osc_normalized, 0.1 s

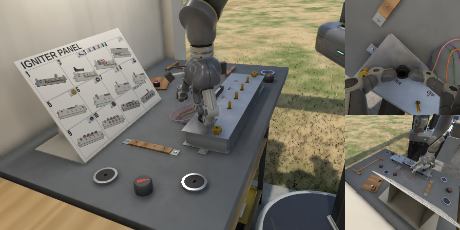R 510 103 59, 0 0 -100, 28 -96 0, 22, tips 0 -24 158, 30 125 157, 0 22 160, -30 124 157. Base. Camera 538 795 428, 8 -89 -46, -100 -5 -8

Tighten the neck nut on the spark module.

[0.000, 0.000, 0.012, 0.001, -0.001, 0.046, 0.91, 0.000, 0.000, 0.000, 0.000, 0.000, 0.000, 0.000, 0.000, 0.000, 0.000, 0.000, 0.000, 0.000, 0.000, 0.000]
